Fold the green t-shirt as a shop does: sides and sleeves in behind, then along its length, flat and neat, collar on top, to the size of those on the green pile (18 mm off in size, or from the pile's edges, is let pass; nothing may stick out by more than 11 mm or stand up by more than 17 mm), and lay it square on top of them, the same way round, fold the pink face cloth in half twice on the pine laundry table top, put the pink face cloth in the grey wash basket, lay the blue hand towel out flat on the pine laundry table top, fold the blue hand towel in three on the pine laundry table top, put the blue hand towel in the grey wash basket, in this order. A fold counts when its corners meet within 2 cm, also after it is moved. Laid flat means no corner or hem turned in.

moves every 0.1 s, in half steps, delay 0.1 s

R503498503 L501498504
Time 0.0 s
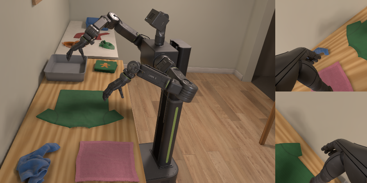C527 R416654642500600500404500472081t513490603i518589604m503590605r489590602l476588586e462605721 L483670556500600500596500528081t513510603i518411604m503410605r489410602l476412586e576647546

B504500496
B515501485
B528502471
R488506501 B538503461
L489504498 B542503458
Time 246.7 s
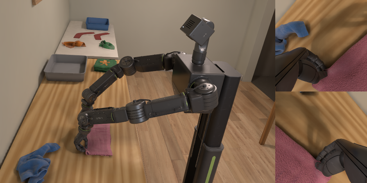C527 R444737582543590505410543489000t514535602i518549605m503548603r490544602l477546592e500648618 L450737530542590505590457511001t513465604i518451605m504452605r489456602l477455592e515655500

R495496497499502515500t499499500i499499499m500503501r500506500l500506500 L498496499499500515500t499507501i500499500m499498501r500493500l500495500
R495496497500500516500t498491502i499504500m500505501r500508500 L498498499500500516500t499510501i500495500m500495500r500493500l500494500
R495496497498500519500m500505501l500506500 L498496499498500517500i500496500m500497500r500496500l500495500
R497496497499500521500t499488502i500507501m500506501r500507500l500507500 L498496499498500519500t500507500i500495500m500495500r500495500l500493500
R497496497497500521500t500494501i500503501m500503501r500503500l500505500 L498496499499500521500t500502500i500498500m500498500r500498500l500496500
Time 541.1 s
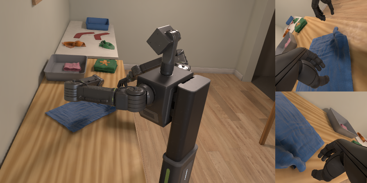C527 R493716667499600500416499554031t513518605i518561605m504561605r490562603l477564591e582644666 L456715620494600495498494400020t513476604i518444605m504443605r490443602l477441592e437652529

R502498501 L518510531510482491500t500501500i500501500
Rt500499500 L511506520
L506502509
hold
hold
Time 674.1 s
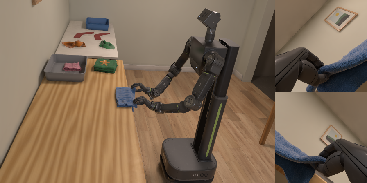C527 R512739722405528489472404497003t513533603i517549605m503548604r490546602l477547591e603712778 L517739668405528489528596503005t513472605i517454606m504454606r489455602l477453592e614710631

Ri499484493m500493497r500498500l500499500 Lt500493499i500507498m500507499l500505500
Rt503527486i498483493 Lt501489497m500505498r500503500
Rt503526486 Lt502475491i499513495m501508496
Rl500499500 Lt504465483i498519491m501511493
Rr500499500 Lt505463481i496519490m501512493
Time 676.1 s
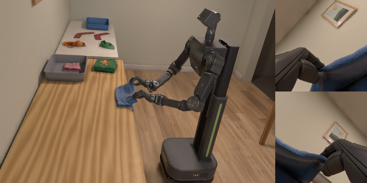C527 R507725722409539490461408495001t512535603i515549605m503548604r490543602l477545591e603710784 L514725667409539489539592505000t513469605i518457606m504456607r489462602l476460592e616708624

R488444501501500485500 L489444496503500485500
R490440500501500485500 L489442496503500485500
R492438500503500485500 L491440498503500485500e487484480
R494436501503500485500 L494438499503500485500
R498436500503500487500 L498436499501500485500
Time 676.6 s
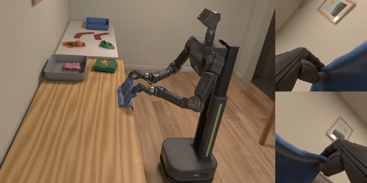C527 R505713722414550490450414494001t512535603i515549605m503548604r490543602l477545591e603709786 L511713667414550489550587506000t513469605i518457606m504456607r489462602l476460592e615706620

R502436501501500487500 L501434498501500487500
R504436501501500487500 L504432499501500487500m501513493
R506436501501500487500 L506434501501500487500
R506436501501500487500 L508438500501500487500
R509438502502500489500 L511440502502500489500e476478485
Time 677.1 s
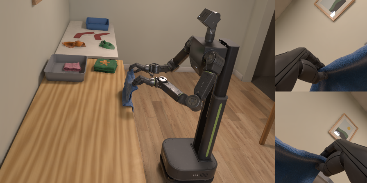C527 R505699722420559491441419493001t512535603i515549605m503548604r490543602l477545591e598706788 L512699666420559490559581507000t513469605i518457606m502457607r489462602l476460592e612702617

R509442502502500489500 L511442502502500491500
R513448501502500491500e469478507 L511446502502500491500
R513450501500500492500 L513450501500500492500
R515454501500500492500 L515454501500500492500
R517456502500500492500 L517456502501500494500
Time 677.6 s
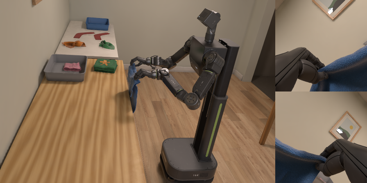C527 R507687722425565491435424492001t512534603i515549605m503548604r490543602l477545591e592702790 L514687667425565491565576508000t513469605i518457606m501458607r489462602l476460592e607697614

R519460502501500494500 L519460502501500494500
R521462503501500496500 L521462501501500494500
R521466503501500496500 L521466503
R521468503501500496500 L521468503501500496500
R521470501501500496500 L521470503501500496500e494504510
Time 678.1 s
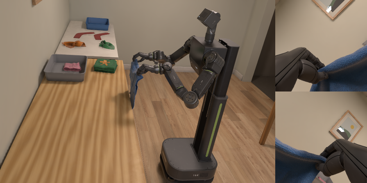C527 R511679723428569492432427492001t512534603i515549605m503548604r490543602l477545591e588699791 L518679667428569491568573508000t513469605i518457606m501458607r489462602l476460592e604695613

R521472501501500496500 L521472501501500496500e497508513
R516480500 L517482502e499508513
Le499504506
L504496501
hold
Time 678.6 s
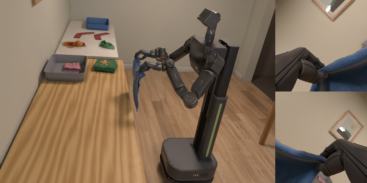C527 R514675723430571492430429491001t512534603i515549605m503548604r490543602l477545591e586698790 L521675668429570492570571509000t513469605i518457606m501458607r489462602l476460592e603696615

hold
hold
hold
hold
hold
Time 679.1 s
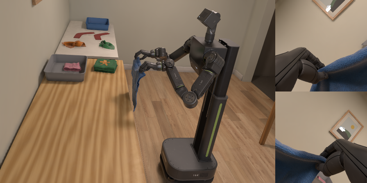C527 R514675723430571492430429491001t512534603i515549605m503548604r490543602l477545591e586698790 L521675668429570491570571509000t513469605i518457606m501458607r489462602l476460592e603696615

hold
hold
hold
hold
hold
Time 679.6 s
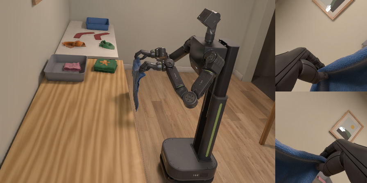C527 R514675723430571492430429491001t512534603i515549605m503548604r490543602l477545591e586698790 L521675668429570491570571509000t513469605i518457606m501458607r489462602l476460592e603696615

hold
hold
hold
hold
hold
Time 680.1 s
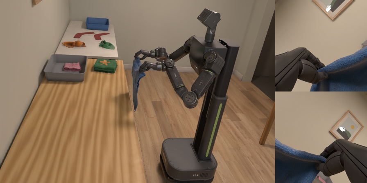C527 R514675723430571492430429491001t512534603i515549605m503548604r490543602l477545591e586698790 L521675668429570491570571509000t513469605i518457606m501458607r489462602l476460592e603696615

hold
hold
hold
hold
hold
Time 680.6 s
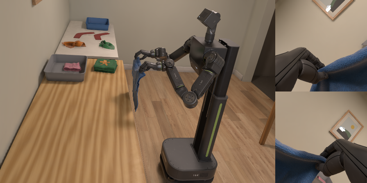C527 R514675723430571492430429491001t512534603i515549605m503548604r490543602l477545591e586698790 L521675668429570491570571509000t513469605i518457606m501458607r489462602l476460592e603696615

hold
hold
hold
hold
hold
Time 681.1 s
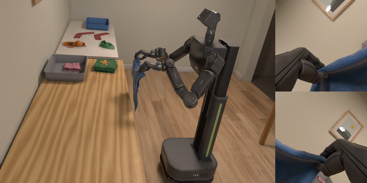C527 R514675723430571492430429491001t512534603i515549605m503548604r490543602l477545591e586698790 L521675668429570491570571509000t513469605i518457606m501458607r489462602l476460592e603696615

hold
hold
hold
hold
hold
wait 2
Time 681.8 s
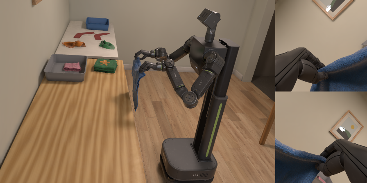C527 R514675723430571492430429491001t512534603i515549605m503548604r490543602l477545591e586698790 L521675668429570491570571509000t513469605i518457606m501458607r489462602l476460592e603696615

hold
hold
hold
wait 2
R499508502 L500508498e505508505
R495516503 L495516495e512514507
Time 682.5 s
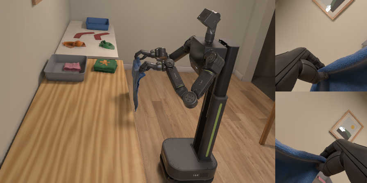C527 R514675723430571492430429491001t512534603i515549605m503548604r490543602l477545591e586698790 L521675668429570491570571509000t513469605i518457606m501458607r489462602l476460592e603696615

R491522504 L492522494e517518510
R491522504 L490522494e517516510
R488522503498500500500 L488522495e512512507
R486522503 L486520495500500498500e507506504
R484520502 L482518494e502502501
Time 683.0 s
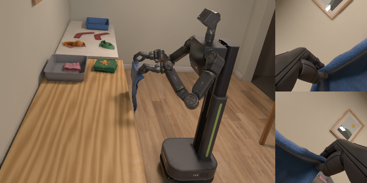C527 R512679724430570492430429491001t512534603i515549605m503548604r490543602l477545591e588699791 L519680666430570491570571509000t513469605i518457606m501458607r489462602l476460592e607699617

R480516501500500498500 L480516494
R475514500 L476514493
R471512499 L472512494
R465510498 L465510492
R460508497 L461510493
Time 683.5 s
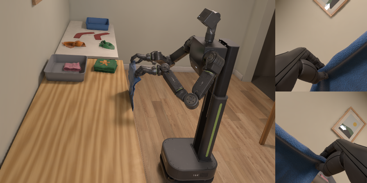C527 R507684724430571491429430492001t512534603i516549605m503548604r490543602l477545591e588699791 L513684665430571491571570508000t513469605i518457606m501458607r489462602l476460592e606699618

R456510496500500498500e476490487 L457512492500500498500
R456512496e476490487 L455512494
R456512496501500498500 L455512494501500498500
R456514496 L457514492
R456516496 L457516492500500498500
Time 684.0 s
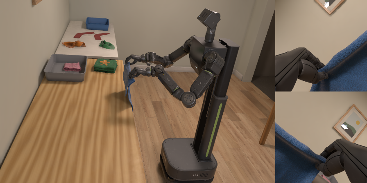C527 R496687723431572491428431492001t512534603i516549605m503548604r490543602l477545591e584698788 L503687664431572491571569508000t513469605i518457606m501458607r489462602l476460592e602698620

R456518496500500498500 L457520494500500498500
R456518496 L457520494500500498500
R456518496500500498500 L457520494501500498500e476486510
R458520496501502498500 L459520493501500498500
R460520497501502498500 L459520493501500496500
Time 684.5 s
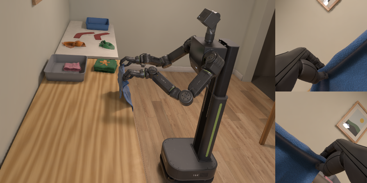C527 R486691721432573491427432491001t512534603i516549605m503548604r490543602l477545591e580696783 L493691662432573492573568509000t513469605i518457606m501458607r489462602l476460592e598697623

R462520497501500498500 L462520495
R464518496500500498500 L464518494
R465518498500500498500 L466518496500500498500
R467516498500500498500 L468518493
R470516497500500498500 L470516495500500498500
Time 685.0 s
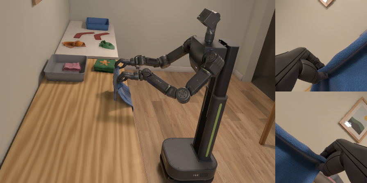C527 R477696720434575492426433491001t512534603i516549605m503548604r490543602l477545591e576695778 L484696661434575492574566509000t513469605i518457606m501458607r489462602l476460592e593694626

R473514498e482486484 L474516494
R475514498501500498500 L476516495500500498500
R477512499 L477514497
R477512499 L479512497500500498500
R479512499500502498500 L478512495
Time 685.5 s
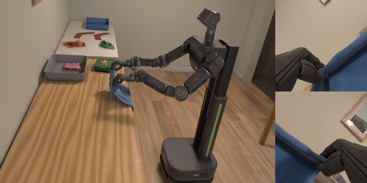C527 R470700719435576492425435491001t512534603i516549605m503548604r490543602l477545591e573693775 L477700661435576492575565509000t513469605i518457606m501458607r489462602l476460592e589693630

R479512499 L480512494501498498500
R483510498 L483510496
R490506500 L489506496
hold
R500498502
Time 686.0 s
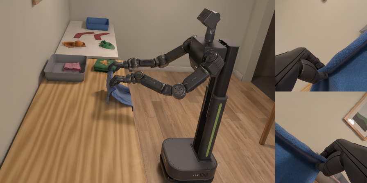C527 R465703719436576492424436492001t512534603i516549605m503548604r490543602l477545591e571692771 L472703660436577492576564510000t513469605i518457606m501458607r489462602l476460592e587691633

L504498499
hold
hold
hold
hold
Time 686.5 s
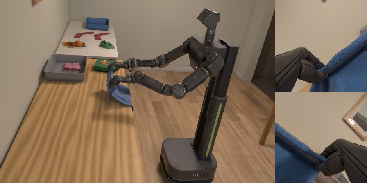C527 R465704719436576492424436492001t512534603i516549605m503548604r490543602l477545591e571692771 L472703660436577492576564510000t513469605i518457606m501458607r489462602l476460592e587691633

hold
hold
hold
hold
hold
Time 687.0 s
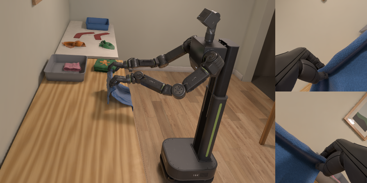C527 R465703719436576492424436492001t512534603i516549605m503548604r490543602l477545591e571692771 L472703660436577492576564510000t513469605i518457606m501458607r489462602l476460592e587691633

hold
hold
hold
hold
hold
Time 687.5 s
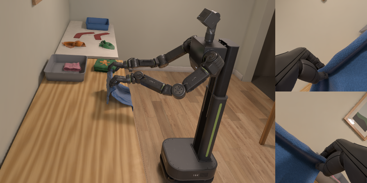C527 R465703719436576492424436492001t512534603i516549605m503548604r490543602l477545591e571692771 L472703660436577492576564510000t513469605i518457606m501458607r489462602l476460592e587691633

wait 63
R500498500 L500498498
R496498501 L498498499
R494496499 L493498497
R492496500502500500500 L491498498
R489498498 L489498498498502500500
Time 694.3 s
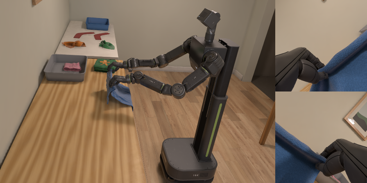C527 R464704719436576492424436492001t512534603i516549605m503548604r490543602l477545591e570691770 L471704660436577492576564510000t513469605i518457606m501458607r489462602l476460592e586691634

R487498499 L489498498
R487498499 L489498498
R489496498 L489498498
R491498498 L492498500
R494498499 L494498499
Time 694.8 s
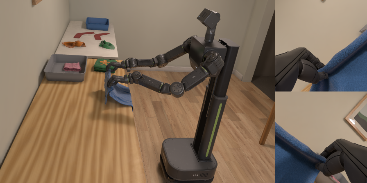C527 R461704718436577493424436491001t512534603i516549605m503548604r490543602l477545591e569689768 L468704660436577492576564508000t513469605i518457606m502458607r489462602l476460592e584689635

hold
R500498500500498500500
hold
hold
hold
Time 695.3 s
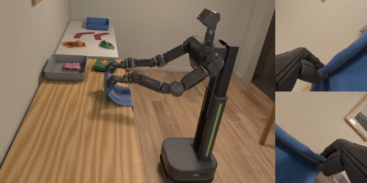C527 R460704718436577492424436490001t512534603i516549605m503548604r490543602l477545591e568689767 L467704660436576492576564508000t513469605i518457606m502458607r489462602l476460592e583688636

hold
hold
L504498499
hold
hold
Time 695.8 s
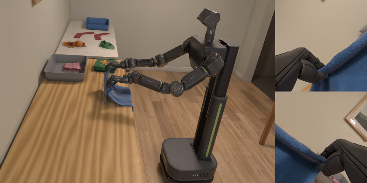C527 R460704718436577492424436490001t512534603i516549605m503548604r490543602l477545591e568689767 L467704660436576492576564508000t513469605i518457606m502458607r489462602l476460592e583688636

hold
hold
hold
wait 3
L500498500
R502498501 L498498500
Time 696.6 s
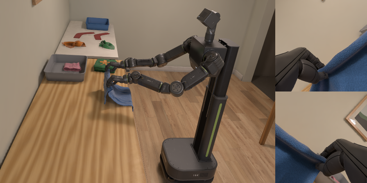C527 R460704718436577492424436490001t512534603i516549605m503548604r490543602l477545591e568689767 L467704660436576492576564508000t513469605i518457606m502458607r489462602l476460592e583688636

R502498501499502502500 L496498501500500502500
R501498504 L494498501
R500498502499500504500 L492498502500500502500
R501498504501500504500 L490498500500500502500
L490496502
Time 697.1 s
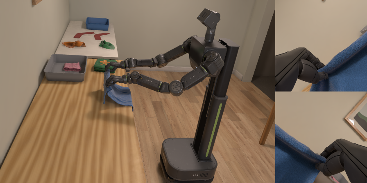C527 R460703718435576492425435491001t512534603i516549605m503548604r490543602l477545591e568689767 L466704660435576493575565509000t513469605i518457606m502458607r489462602l476460592e582688637

R500498502500502502500 L492496500499500504500
R500498502499500502500 L494496501
R500498502499500502500 L496498501
R502498501 L498498500
hold
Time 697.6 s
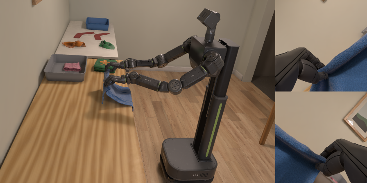C527 R459704719434575492426433491001t512534603i516549605m503548604r490543602l477545591e569690767 L463704660434575492574567508000t513469605i518457606m502458607r489462602l476460592e581687640

hold
hold
hold
hold
hold
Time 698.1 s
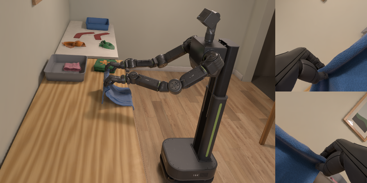C527 R459704719434574492426433492001t512534603i516549605m503548604r490543602l477545591e569690767 L463704660434575492574567508000t513469605i518457606m502458607r489462602l476460592e581686640

hold
hold
hold
hold
hold
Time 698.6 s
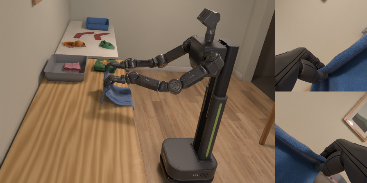C527 R459704719434574492426433492001t512534603i516549605m503548604r490543602l477545591e569690767 L463704660434575492574567508000t513469605i518457606m502458607r489462602l476460592e581686640

hold
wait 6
R500498502500500502500 L500498500
R498498500 L498498500500498502500
R496498501500500502500 L494496499
R496498501499500502500 L492498500501500504500
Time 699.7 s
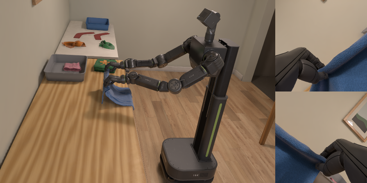C527 R459704719433574492427433491001t512534603i516549605m503548604r490543602l477545591e569690766 L462704660433574492574567509000t513469605i518457606m501458607r489462602l476460592e581686640

R496498501499500504500 L490496500499500504500
R496498501 L492496500499500504500
R496498501501500504500 L492496500
R498498500 L496498499499500502500
R500498500 L498498500500500502500
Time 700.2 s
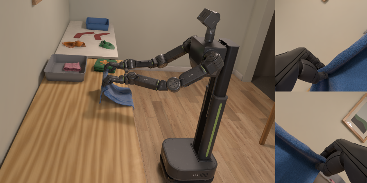C527 R457704719431572492428431491001t512534603i516549605m503548604r490543602l477545591e568689765 L459704660432573492572569509000t513469605i518457606m501458607r489462602l476460592e579685643

hold
hold
hold
hold
hold
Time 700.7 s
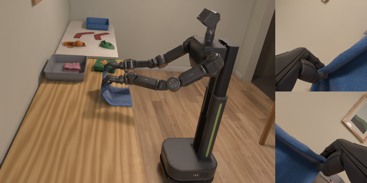C527 R457704719431572492429431491001t512534603i516549605m503548604r490543602l477545591e568689765 L459704660431572492572569509000t513469605i518457606m501458607r489462602l476460592e578684644

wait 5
R503498503 L509496502
R504498507 L516498506
R507500511 L519498510
R509500512 L521498511
R509500510 L521498511
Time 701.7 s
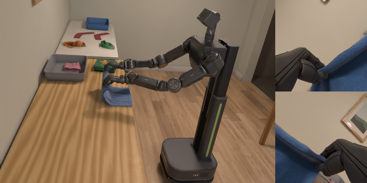C527 R457704720431572492429431491001t512534603i516549605m503548604r490543602l477545591e568690765 L461704661431572492572569509000t513469605i518457606m501458607r489462602l476460592e580686643

R509500510 L521500511e508510492
R511502510 L521500509e508508492
R513502511 L523502511e508510492
R513502509 L525502510
R514504509 L525502509
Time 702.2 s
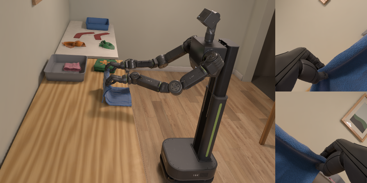C527 R459705723431572492429431491001t512534603i516549605m503548604r490543602l477545591e570691768 L465704664431572492572569509000t513469605i518457606m501458607r489462602l476460592e582689641

R516504508 L527502508499500502500
R520506508499500502500 L529506508
R523510509 L530508507
R527512508 L530512507500500502500
R528514506500500502500 L530514507
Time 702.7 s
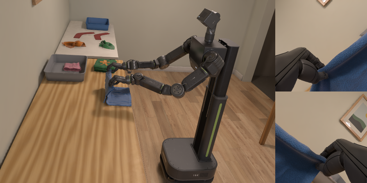C527 R463707724430571492429430492001t512534603i516549605m503548604r490543602l477545591e573694771 L471706666430571492571570509000t513469605i518457606m501458607r489462602l476460592e587693639

R530516505e517516512 L532516507500500502500
R530518505500500502500e519516512 L534518504
R532518505e519516512 L534518504
R532520505e523516509 L531520503
R533520502e523516509 L531520503
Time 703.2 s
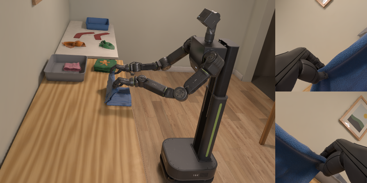C527 R469711726430571492430429492001t512534603i516549605m503548604r490543602l477545591e578698774 L478710667430571492570571509000t513469605i518457606m501458607r489462602l476460592e592698638

R531520503 L531522503
R532522505 L531522503
R532522505 L531522503
R530524503 L531522503
R530522503 L530522503
